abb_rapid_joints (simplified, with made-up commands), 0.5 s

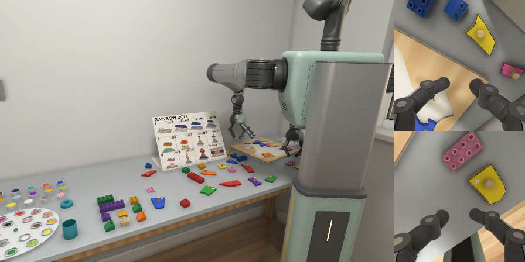R joints 88 15 -114 113 -70 -10 -76, 374 -54 89, -3 -4 -100, -11 -99 5, 24, tips 0 -22 145, 23 102 129, 0 20 146, -23 102 129. L joints 88 31 -109 73 -69 7 17, 605 223 111, -3 -6 -100, 44 90 -7, 24, tips 0 22 145, 23 -102 129, 0 -20 147, -23 -103 129. Torso joints 782. Base. Camera -906 460 608, 95 1 -30, 2 -100 3
T_ROB_R: MoveAbsJ [87.5,15.1,-114.1,113.4,-70.3,-10.2,-76.4], v10, fine, tool0;
T_ROB_R: g_MoveTo 24.2;
T_ROB_R: Set_thumb [0.0,-21.9,145.0];
T_ROB_R: Set_index [23.0,102.4,129.1];
T_ROB_R: Set_middle [0.0,20.0,146.3];
T_ROB_R: Set_ring [-23.0,102.2,129.3];
T_ROB_L: MoveAbsJ [87.8,30.7,-108.6,72.8,-69.2,7.3,17.1], v10, fine, tool0;
T_ROB_L: g_MoveTo 23.7;
T_ROB_L: Set_thumb [0.0,21.8,144.8];
T_ROB_L: Set_index [23.0,-102.1,129.3];
T_ROB_L: Set_middle [0.0,-19.6,146.8];
T_ROB_L: Set_ring [-23.0,-102.6,128.9];
Set_torso [781.6];
Set_base [0.0,0.0,0.0];

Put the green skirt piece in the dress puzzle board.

T_ROB_R: MoveAbsJ [89.3,-7.0,-114.7,90.3,-68.9,-1.6,-107.2], v300, fine, tool0;
T_ROB_R: g_MoveTo 24.5;
T_ROB_R: Set_thumb [0.0,-21.6,144.9];
T_ROB_R: Set_index [23.0,102.2,129.1];
T_ROB_R: Set_middle [0.0,20.1,146.2];
T_ROB_R: Set_ring [-23.0,101.8,130.0];
T_ROB_L: MoveAbsJ [87.8,30.7,-108.6,73.0,-69.2,7.3,17.2], v10, fine, tool0;
T_ROB_L: g_MoveTo 23.8;
T_ROB_L: Set_thumb [0.0,22.5,144.9];
T_ROB_L: Set_index [23.0,-102.3,129.1];
T_ROB_L: Set_middle [0.0,-18.8,146.8];
T_ROB_L: Set_ring [-23.0,-102.3,129.1];
Set_base [-0.1,0.1,0.0];
